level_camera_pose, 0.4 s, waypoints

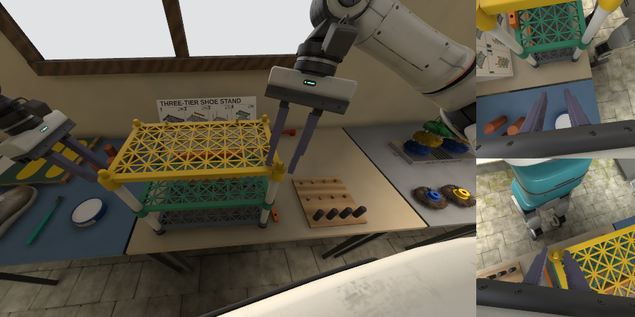R 89 248 219, -20 91 -35, -92 -5 39, 36. L -411 364 286, 26 96 1, 6 0 -100, 38. Base. Head -15 47. Camera 583, 0 73 68, 100 0 0
R522562305480591465408495539036 L397591322526596501506500400038 B500500500 E500500

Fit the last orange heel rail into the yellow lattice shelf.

R529558312483593466404493528074 L397591322526596502506500400038
